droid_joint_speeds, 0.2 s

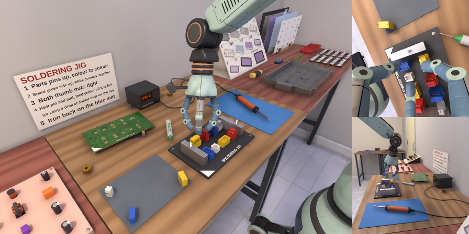R joints -2 6 113 19 62 49, 347 87 912, -20 29 -94, 49 -80 -35, 41, tips 0 -28 146, 25 15 147, -24 15 146. Torso joints 153. Base. Camera 81 491 1269, 55 -62 -56, -76 -65 -2

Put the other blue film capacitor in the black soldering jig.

[-0.41, 0.05, -0.10, -0.27, 0.01, -0.12, 0.71, 0.000, 0.000, 0.000, 0.000, 0.000, 0.000, 0.000, 0.000, 0.000, 0.000, 0.000, 0.000, 0.00]
